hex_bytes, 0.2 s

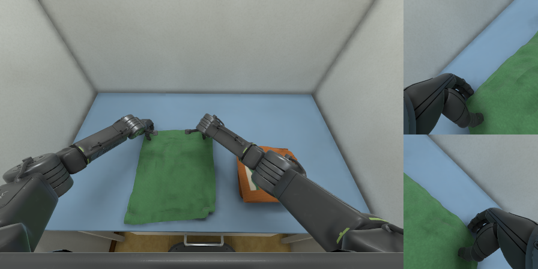R 11 684 494, 0 100 -1, 0 1 100, 41, tips 12 13 105, 18 66 105, 3 66 106, -10 67 102, -23 68 92. L -240 684 487, 0 100 -1, 0 -1 -100, 41, tips 13 -12 104, 18 -66 105, 3 -66 105, -10 -66 102, -24 -68 92. Base. Head 0 54. Camera 1498, 0 82 58, 100 0 0

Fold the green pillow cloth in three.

80180581B8008008007CA8008008008008008008008008008008008008008008008047FD81F8008008007AC800800800800800800800800800800800800800800800800800800800800
